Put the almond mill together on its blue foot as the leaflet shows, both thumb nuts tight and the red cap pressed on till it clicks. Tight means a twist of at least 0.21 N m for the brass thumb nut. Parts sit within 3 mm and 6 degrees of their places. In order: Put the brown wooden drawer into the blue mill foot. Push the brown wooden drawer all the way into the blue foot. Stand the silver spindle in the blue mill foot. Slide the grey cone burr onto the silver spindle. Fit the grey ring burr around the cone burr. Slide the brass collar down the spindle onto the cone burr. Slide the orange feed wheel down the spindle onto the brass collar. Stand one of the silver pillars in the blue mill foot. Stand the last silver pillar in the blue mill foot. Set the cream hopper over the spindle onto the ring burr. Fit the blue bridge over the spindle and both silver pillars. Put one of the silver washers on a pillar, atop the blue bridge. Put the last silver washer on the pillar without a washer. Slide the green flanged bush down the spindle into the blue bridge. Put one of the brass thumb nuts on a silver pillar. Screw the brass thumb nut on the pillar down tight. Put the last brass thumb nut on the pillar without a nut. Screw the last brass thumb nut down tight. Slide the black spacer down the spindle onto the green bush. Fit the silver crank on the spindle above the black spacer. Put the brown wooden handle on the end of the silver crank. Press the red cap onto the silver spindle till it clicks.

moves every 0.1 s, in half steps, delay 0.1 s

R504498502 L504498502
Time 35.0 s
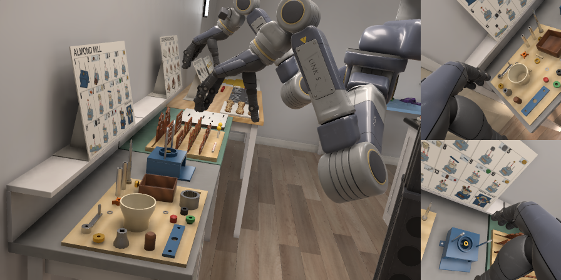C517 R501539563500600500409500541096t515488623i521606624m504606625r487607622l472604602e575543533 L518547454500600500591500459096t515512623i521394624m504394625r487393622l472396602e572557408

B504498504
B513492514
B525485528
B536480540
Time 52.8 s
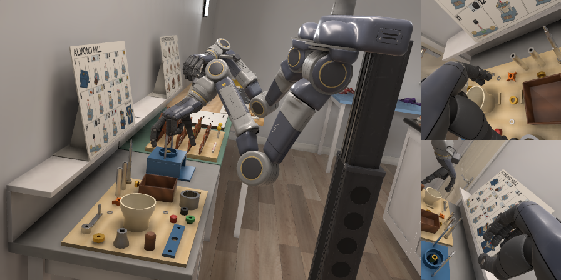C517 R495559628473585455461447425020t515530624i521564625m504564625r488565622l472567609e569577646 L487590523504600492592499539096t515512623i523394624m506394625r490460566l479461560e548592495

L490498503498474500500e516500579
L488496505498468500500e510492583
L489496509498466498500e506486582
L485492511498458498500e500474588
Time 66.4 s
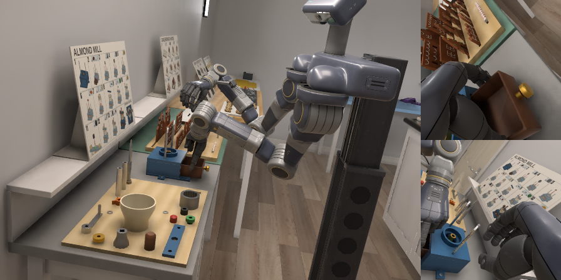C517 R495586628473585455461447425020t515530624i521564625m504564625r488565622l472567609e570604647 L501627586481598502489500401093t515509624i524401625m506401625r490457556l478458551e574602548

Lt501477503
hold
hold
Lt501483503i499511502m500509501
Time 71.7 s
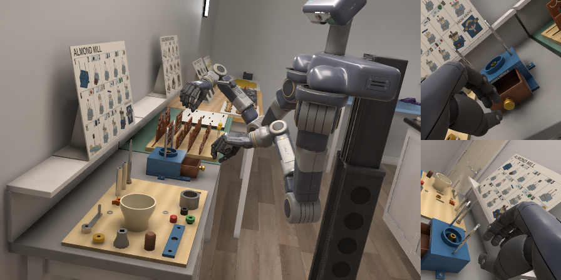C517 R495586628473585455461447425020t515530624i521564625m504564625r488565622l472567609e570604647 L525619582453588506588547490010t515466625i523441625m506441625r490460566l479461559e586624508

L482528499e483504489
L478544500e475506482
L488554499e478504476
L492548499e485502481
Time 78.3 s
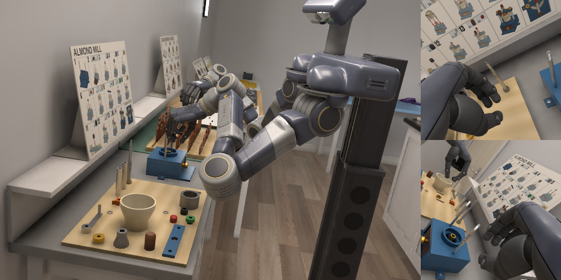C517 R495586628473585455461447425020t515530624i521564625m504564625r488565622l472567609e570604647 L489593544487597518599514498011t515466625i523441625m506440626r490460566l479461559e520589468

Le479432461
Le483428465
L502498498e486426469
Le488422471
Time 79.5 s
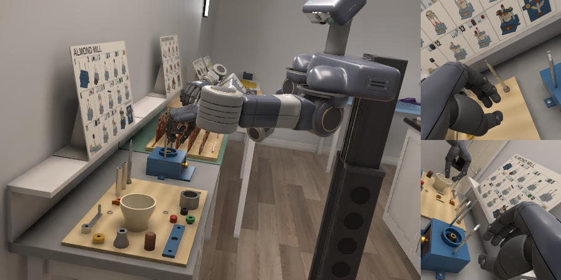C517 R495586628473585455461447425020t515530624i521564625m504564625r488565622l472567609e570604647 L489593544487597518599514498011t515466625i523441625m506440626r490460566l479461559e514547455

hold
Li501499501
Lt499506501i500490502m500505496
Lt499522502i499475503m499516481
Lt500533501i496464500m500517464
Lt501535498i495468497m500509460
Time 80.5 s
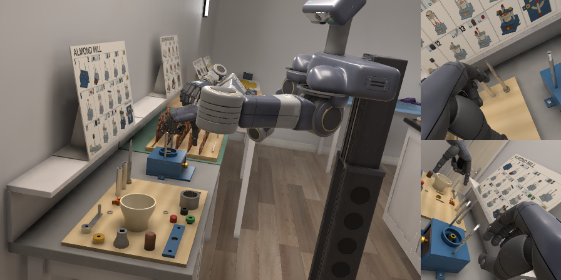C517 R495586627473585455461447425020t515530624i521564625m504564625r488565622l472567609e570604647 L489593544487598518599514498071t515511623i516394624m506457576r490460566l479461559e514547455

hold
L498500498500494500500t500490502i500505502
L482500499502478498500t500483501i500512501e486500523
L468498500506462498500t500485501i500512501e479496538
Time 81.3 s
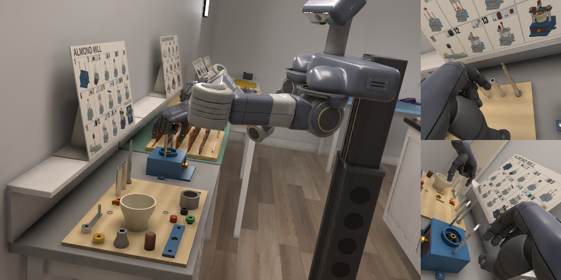C517 R495586628473585455461447425020t515530624i521564625m504564625r488565622l472567609e570604647 L478593544482597518591509541039t515489625i515415626m506457574r490460566l479461559e507549470

L454498501510440501500t500491500i500512500e483482563
L452498501510440503500t500492500i500512500e487460563
L450496502508440503500t500491500i500511500e490466561
L452496501508440505500t500497500i500506500e491494565
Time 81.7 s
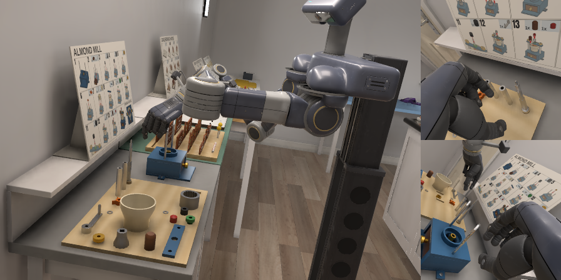C517 R495586628473585455461447425020t515530624i521564625m504564625r488565622l472567609e570604647 L466593545474595515563505578019t515477625i515430626m506457574r490460566l479461559e504544483

L452498501508440505500t500496500i500504500e493510565
L454498501508444505500t500497499i500505499e495514567
L462498501506452506500t500499500i500501500e500510554
L474500498504464506500t500498500
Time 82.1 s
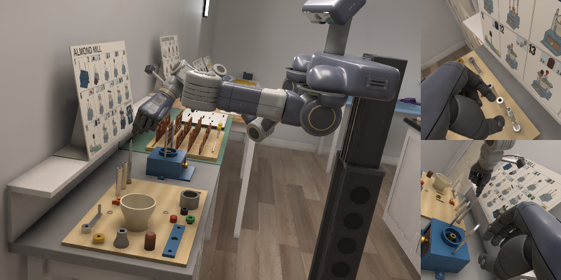C517 R495586628473585455461447425020t515530624i521564625m504564625r488565622l472567609e570604647 L455593545466594507523501597011t515472624i515436625m506457574r490460566l479461559e504546497

L488498497502482504500
hold
hold
hold
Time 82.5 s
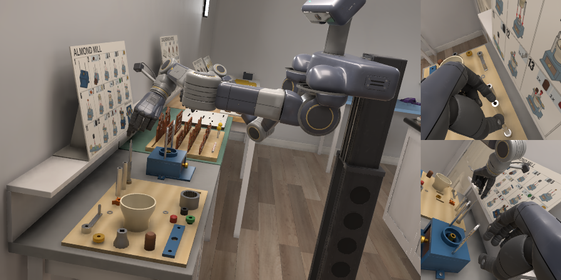C517 R495586628473585455461447425020t515530624i521564625m504564625r488565622l472567609e570604647 L452593545463593504511500599010t515471625i516435626m506457574r490460566l479461559e504546500

hold
L506520502
L510542501
L508554499
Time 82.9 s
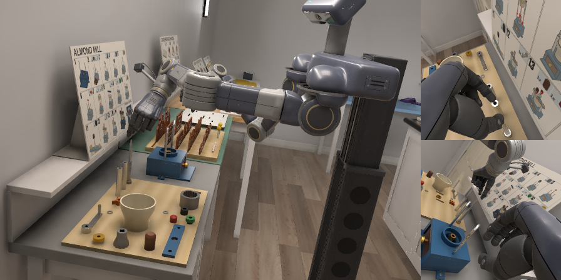C517 R495586628473585455461447425020t515530624i521564625m504564625r488565622l472567609e570604647 L453596546463593504512500599010t515471625i516435626m506457574r490460566l479461559e504549500

L504554498
L504556498e500524506
L504554498
L502552498
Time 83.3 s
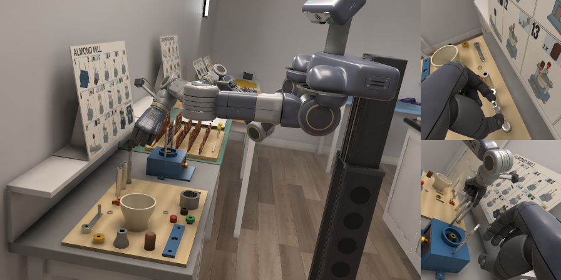C517 R495586628473585455461447425020t515530624i521564625m504564625r488565622l472567609e570604647 L454608546463593504512500599010t515471625i516435626m506457574r490460566l479461559e504555500

L502550498
L502540496
L502530498
L502516498
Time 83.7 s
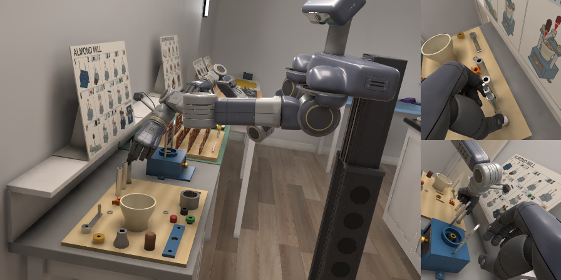C517 R495586628473585455461447425020t515530624i521564625m504564625r488565622l472567609e570604647 L454618546463593504512500599010t515471625i516435626m506457574r490460566l479461559e504561501

hold
hold
Lt500496500i500505500
Lt500495500i500506500
Lt499495500i500507500
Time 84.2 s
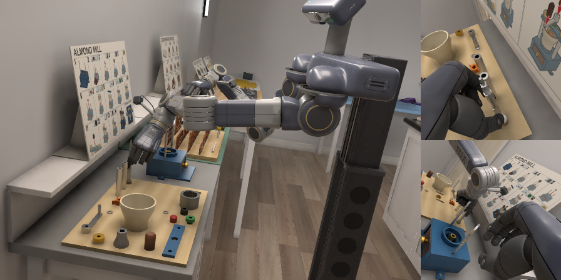C517 R495586628473585455461447425020t515530624i521564625m504564625r488565622l472567609e570604647 L454620546463593504512500599007t515469625i516437626m506457574r490460566l479461559e504561501

Lt500495500i501507500
Lt500495500i501507500
Lt500499500
Lt500493498i501508497m500500499r500500499
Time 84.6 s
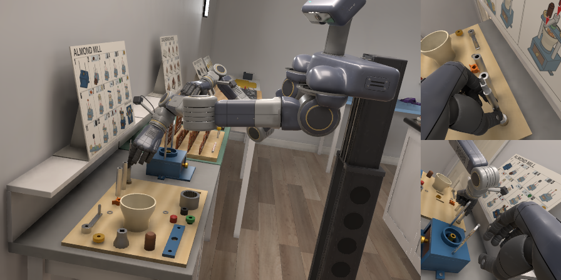C517 R495586628473585455461447425020t515530624i521564625m504564625r488565622l472567609e570604647 L454620546463593504512500599000t515465625i516443627m506457574r490460566l479461559e504561501

Lt501486495i502514494m500500497r500500497l501500497
Lt502480492i503517492
Lt502482493m500500497r500500497
Lt502482494i503519493m500500497r500500497l501500497
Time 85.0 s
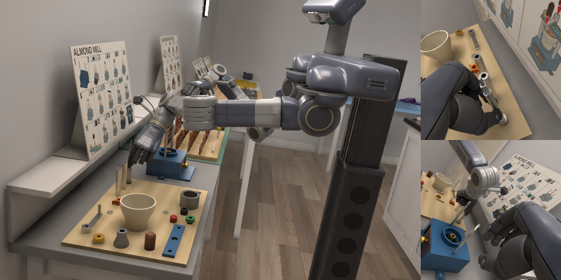C517 R495586628473585455461447425020t515530624i521564625m504564625r488565622l472567609e570604647 L454620546463593504512500599000t515464624i516444626m506457572r490460563l479461557e504561501

Lt503482494m500500497
Lm500500497r500500497
L502496498i504519492m500500497r500500497l500500498
L502486498
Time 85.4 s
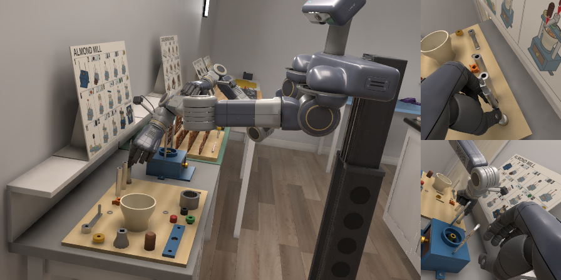C517 R495586628473585455461447425020t515530624i521564625m504564625r488565622l472567609e570604647 L454620546463593504512500599000t514464624i516445626m506456568r490460560l479461554e504561501

L502472498m500500497r500499498l500499498
L502464496e498474496
L502458496500500502500t508484494i494517491m500499498
L504448498t511485494i494517491m500499498r499499499l500499499
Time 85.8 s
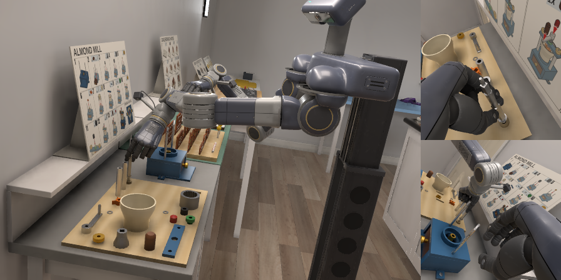C517 R495586628473585455461447425020t515530624i521564625m504564625r488565622l472567609e570604647 L453614546463593504512500599000t509460623i525449625m506456564r491459558l479460552e504556500

L504438498t507486495i495515493
L502432498
L502432498r500498499l500499499
L504442502500506500500e500464500
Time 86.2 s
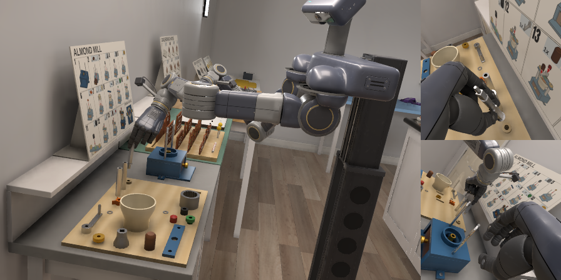C517 R495586628473585455461447425020t515530624i521564625m504564625r488565622l472567609e570604647 L454600546462593504512500599000t507462623i518447626m506455563r490459557l479459551e504550499

L506454506500516500500
L511468511500534500500
L513480517500552500500
L513490515500560500500
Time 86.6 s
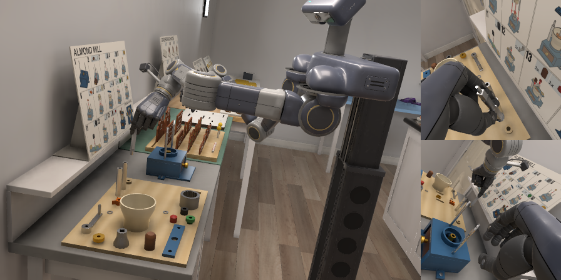C517 R495586628473585455461447425020t515530624i521564625m504564625r488565622l472567609e570604647 L455592548464593511530500595000t507462623i518447626m506455563r490457556l478458551e504545494

L511494513500560500500t507483495i502518493e504490446
L509494517502560500500e506490447
L510494521502562500500e508494447
L510496527500562500500e509500453
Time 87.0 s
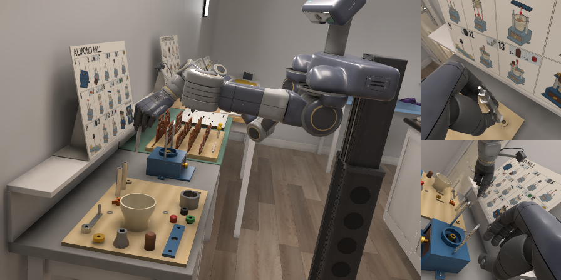C517 R495586628473585455461447425020t515530624i521564625m504564625r488565622l472567609e570604647 L457590553473593526570500571000t506464624i516447626m506455563r490457556l478458550e505543481

L510496531500562500500e509504457
L511498535500562500500t507482494i503517492e509506461
L511500537502562500500e508510469
L511500541502562500500
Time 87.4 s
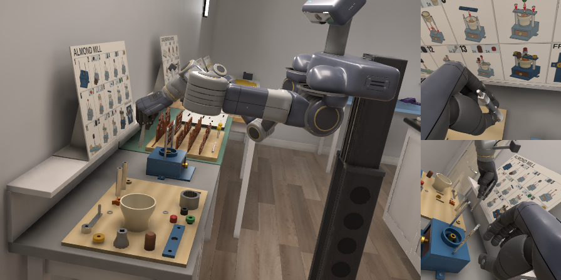C517 R495586628473585455461447425020t515530624i521564625m504564625r488565622l472567609e570604647 L460590561488593535595500531000t506463623i519449625m506455563r490457556l478458551e507544473

L511498545502560500500i499512494
L511500543500560500500t512485496i499514494
L511502539500562500500e502518496
L513502537502562500500e498522500
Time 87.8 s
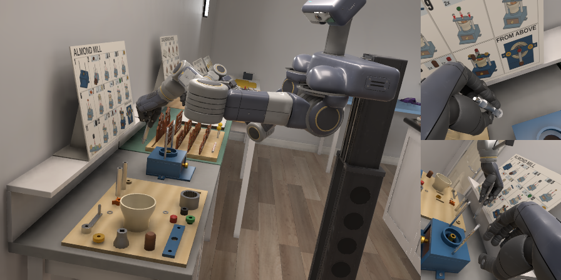C517 R495586628473585455461447425020t515530624i521564625m504564625r488565622l472567609e570604647 L463591571506593536599500485000t502461622i517450625m506455563r490457556l478458550e507548472

L514502533502562500500e497532510
L514502531502562500500e495536518
L516504527500562500500e492536533
L518504527500562500500e491534543
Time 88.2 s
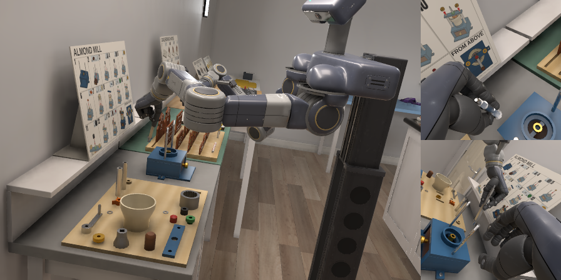C517 R495586627473585455461447425020t515530624i521564625m504564625r488565622l472567609e570604647 L466592579522593530581500441000t502461622i517450625m506455563r490457556l478458550e506555476

L518502523502562502500e491526547
L519504519502562502500
L521504517500562502500
L525506516500562500500
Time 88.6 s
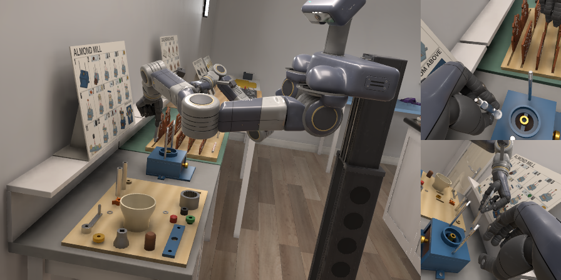C517 R495586628473585455461447425020t515530624i521564625m504564625r488565622l472567609e570604647 L470593584533593517546500411000t502461622i517450625m506455563r490457556l478458551e504560487

L529504516500562500500
L531506516500560502500
L529508514500554502500
L521518509500536500500
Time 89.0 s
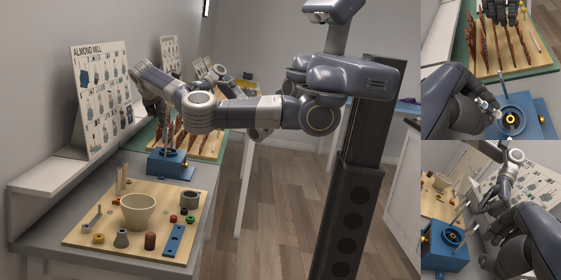C517 R495586628473585455461447425020t515530624i521564625m504564625r488565622l472567609e570604647 L476595587537593501501500400000t502461622i517450625m506455563r490457556l478458550e505559504

L512524503500518500500
L506518498
hold
hold
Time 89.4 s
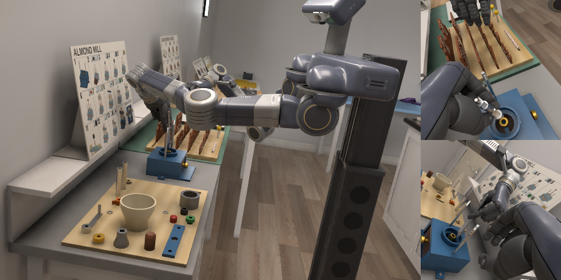C517 R495586628473585455461447425020t515530624i521564625m504564625r488565622l472567609e570604647 L478599588537593496489500401000t502461622i517450625m506455563r490457556l478458550e505560508

hold
hold
L504496500496486500500e499494480
L506494500492468499500
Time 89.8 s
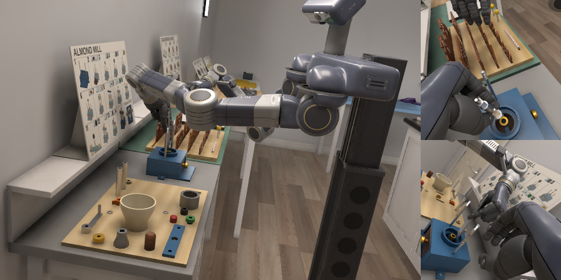C517 R495586628473585455461447425020t515530624i521564625m504564625r488565622l472567609e570604647 L478599588537593496493499400000t502461622i517450625m506455563r490457556l478458550e505560506

L506492498490454499500t514483495i502514494
L506492498490444499500
L506494500488440497500i502515493
L506494500486438497500e497480464
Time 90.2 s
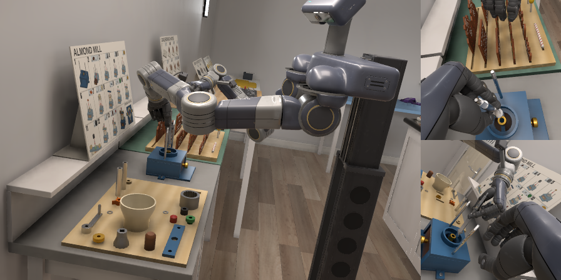C517 R495586627473585455461447425020t515530624i521564625m504564625r488565622l472567609e570604647 L479597589539592504532490406000t503460622i519450625m506455563r490457556l478458550e504560495

L504496502486438497500
L502498500488442497500e499466482
L502500500492452497500
L500500498492462499500
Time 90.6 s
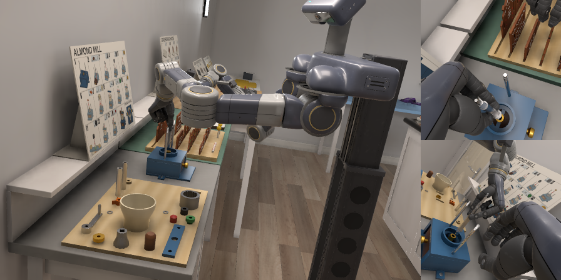C517 R495586628473585455461447425020t515530624i521564625m504564625r488565622l472567609e570604647 L479597589538592511567481429000t501461622i517451625m506455563r490457556l478458550e504553490

L502500498494472498500
L502498500496482500500
hold
hold
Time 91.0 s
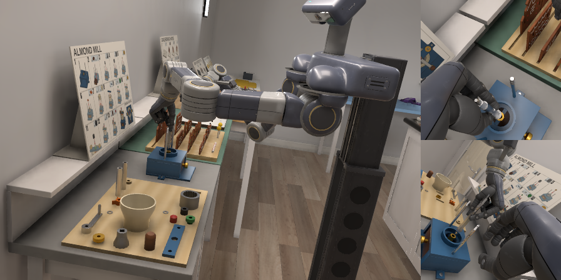C517 R495586628473585455461447425020t515530624i521564625m504564625r488565622l472567609e570604647 L479598590536592514577479440000t501461622i517451625m506455563r490457556l478458550e503550491

hold
L504504496502496498500
L504510496502494496500e500502498
L504510496
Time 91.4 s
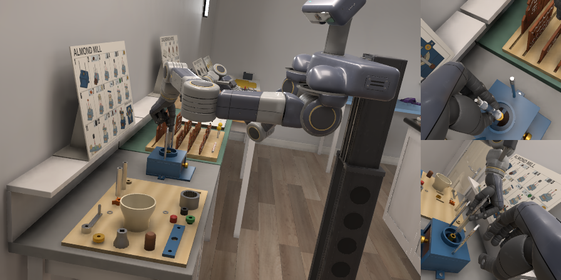C517 R495586628473585455461447425020t515530624i521564625m504564625r488565622l472567609e570604647 L479599590537592515578478442000t501461622i517451625m506455563r490457556l478458550e503551490

L502504498
L502504498
L502506498
L502506498
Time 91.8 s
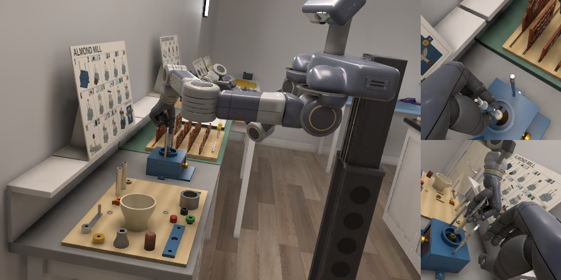C517 R495586628473585455461447425020t515530624i521564625m504564625r488565622l472567609e570604647 L479601590537592515578478442000t501461622i517451625m506455563r490457556l478458550e503551490

L502504498
hold
hold
hold
L504506496
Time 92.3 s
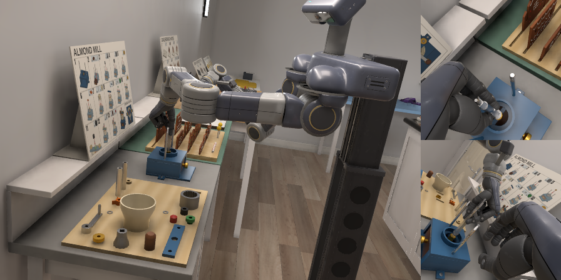C517 R495586628473585455461447425020t515530624i521564625m504564625r488565622l472567609e570604647 L479601590537592515578478442000t501461622i517451625m506455563r490457556l478458550e503552490

L504512496
L502512498
L502510498
hold
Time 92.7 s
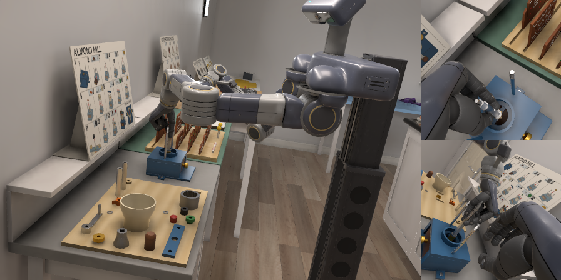C517 R495586628473585455461447425020t515530624i521564625m504564625r488565622l472567609e570604647 L480604589537592515578478442000t502461622i517451625m506455563r490457556l478458550e504554490

L502500498
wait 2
Lt513485497i502512495m500500501l500500501
Lt511496500i500500499m500501505r500502503
Lt512507501i498485501m500499507r500501505l501502505
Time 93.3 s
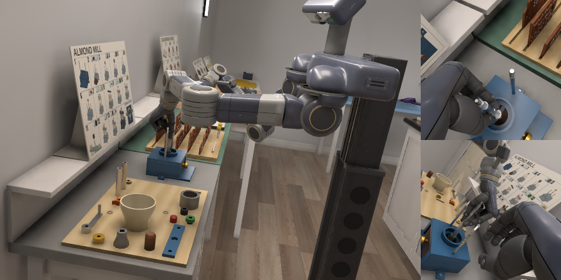C517 R495586628473585455461447425020t515530624i521564625m504564625r488565622l472567609e570604647 L480604589537592515578478442000t501461622i517451625m506455563r490457556l478458551e504554490

Lt512511502i498481502m500501510r500502506l501503508
Lt510510501i498485500
Li499493500r500500502
Lt502502500i500499499m500500501r500500502
